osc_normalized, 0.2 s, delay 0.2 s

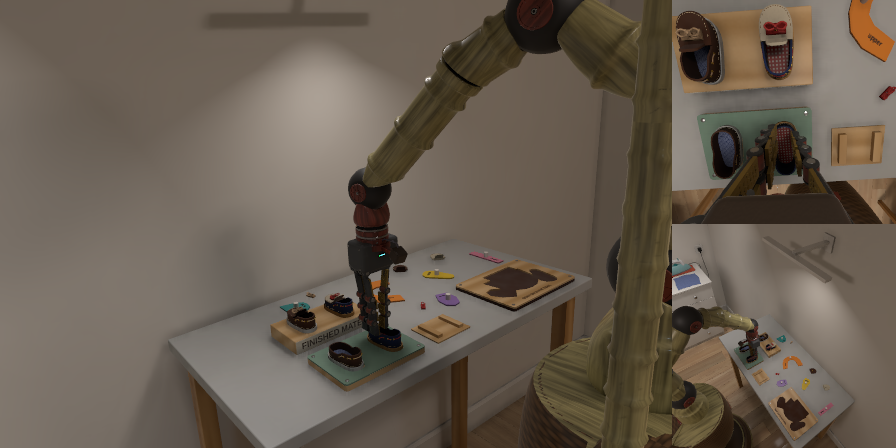R 485 142 55, -1 0 -100, -1 -100 0, 21. Base. Camera -266 742 559, 79 -54 -29, -58 -81 -7

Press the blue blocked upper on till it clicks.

[-0.002, 0.000, -0.003, 0.000, 0.000, 0.000, 0.68, 0.000, 0.000, 0.000]
